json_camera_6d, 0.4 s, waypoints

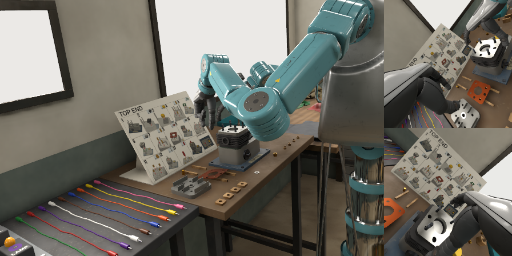R 159 -21 1281, 1 96 29, -79 -17 59, 96, tips 17 -21 118, 21 115 118, 4 115 120. L 49 -13 1091, 11 96 26, 49 18 -85, 20, tips 15 -22 125, 15 -70 125, 6 -43 74. Base. Camera 498, -10 -96 -26
{"right": {"position": [0.159, -0.021, 1.281], "rotation": [-0.614, 0.232, -0.754, -0.789, -0.171, 0.590], "gripper": 0.096, "thumb": [0.017, -0.021, 0.118], "index": [0.021, 0.115, 0.118], "middle": [0.004, 0.115, 0.120]}, "left": {"position": [0.049, -0.013, 1.091], "rotation": [0.865, -0.224, 0.448, 0.488, 0.179, -0.854], "gripper": 0.020, "thumb": [0.015, -0.022, 0.125], "index": [0.015, -0.070, 0.125], "middle": [0.006, -0.043, 0.074]}, "base": [0.000, 0.000, 0.000]}

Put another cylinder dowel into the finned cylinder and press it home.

{"right": {"position": [0.195, -0.056, 1.303], "rotation": [-0.612, 0.235, -0.755, -0.790, -0.169, 0.589], "gripper": 0.096, "thumb": [0.016, -0.021, 0.118], "index": [0.021, 0.115, 0.118], "middle": [0.004, 0.116, 0.119]}, "left": {"position": [0.006, 0.048, 1.163], "rotation": [0.760, -0.244, 0.602, 0.642, 0.141, -0.753], "gripper": 0.009, "thumb": [0.015, -0.032, 0.122], "index": [0.016, -0.060, 0.123], "middle": [0.006, -0.043, 0.073]}, "base": [0.000, 0.000, 0.000]}
